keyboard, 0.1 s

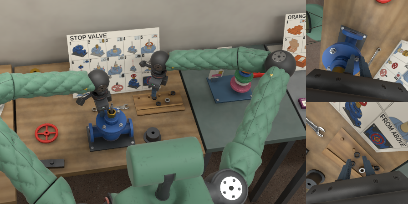R 163 1596 1301, -1 100 0, 34 0 94, 33. L -74 1511 1102, 6 100 3, -33 -1 94, 16. Base. Camera 2437, 8 79 61, 100 -10 0

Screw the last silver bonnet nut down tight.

L> w1 e1 x7
